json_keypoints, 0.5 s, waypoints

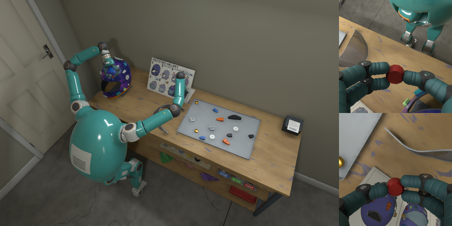R 638 -322 906, 0 0 -100, -67 74 0, 16, tips 0 -18 130, 12 15 131, -12 15 131. L 396 130 1144, -36 -46 -81, -44 85 -29, 16, tips 0 18 129, 12 -16 131, -12 -15 130. Base. Camera -415 -875 2211, 52 33 -79, 49 -87 -5
{"right": {"points": [638.2, -322.2, 1026.2, 649.9, -335.0, 906.1, 625.9, -308.4, 906.3], "thumb": [0.0, -18.0, 129.6], "index": [11.5, 14.8, 130.7], "middle": [-11.5, 15.0, 131.0]}, "left": {"points": [439.7, 185.2, 1241.1, 388.5, 144.7, 1138.9, 404.4, 114.5, 1149.1], "thumb": [0.0, 17.5, 129.1], "index": [11.5, -15.7, 130.6], "middle": [-11.5, -14.6, 130.3]}, "base": [0.0, 0.0, 0.000]}

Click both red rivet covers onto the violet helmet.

{"right": {"points": [638.3, -322.2, 1026.3, 645.1, -329.6, 906.2, 630.9, -313.9, 906.3], "thumb": [0.0, -4.8, 122.9], "index": [11.5, 2.1, 123.7], "middle": [-11.5, 2.3, 123.9]}, "left": {"points": [439.9, 185.0, 1241.0, 392.1, 138.1, 1141.0, 401.2, 120.7, 1146.9], "thumb": [0.0, 6.4, 124.9], "index": [11.5, -2.9, 122.6], "middle": [-11.5, -2.7, 122.4]}, "base": [0.8, 86.0, 0.001]}
